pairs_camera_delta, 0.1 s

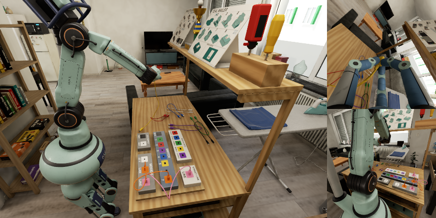R -54 -241 1040, 10 -26 96, 91 -37 -20, 5, tips 0 -13 145, 5 4 143, -11 7 146. Base. Camera 1580, 0 -87 -50

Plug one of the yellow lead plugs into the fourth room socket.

position x=+29 y=-24 z=-8 rotation rx=+2.8 ry=+3.4 rz=+0.5 grip=-5 thumb thumb_x=-1 thumb_y=+14 thumb_z=-8 index index_x=-8 index_y=-4 index_z=-5 middle middle_x=+16 middle_y=-15 middle_z=-13 | base forward=+0 left=+0 turn_left=+0.0
